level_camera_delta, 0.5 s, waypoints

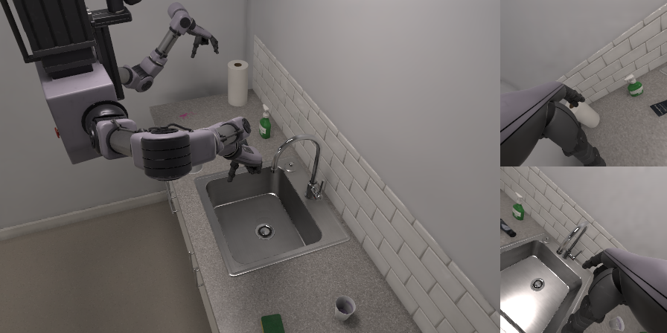R 12 861 889, 0 100 0, 87 0 49, 72, tips 15 -12 123, 26 105 125, 5 44 74, -11 40 66, -27 37 60. L -187 823 1644, 0 100 0, -87 0 -49, 96, tips 15 12 123, 26 -105 124, 5 -106 125, -11 -40 66, -27 -37 60. Base. Camera 1221, 2 68 73, 100 -3 0

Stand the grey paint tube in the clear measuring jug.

R500500500500500500499t500500500i500499500m500500500r500501500l500500500 L500500500t500500500r500500500l500500500 B516349540
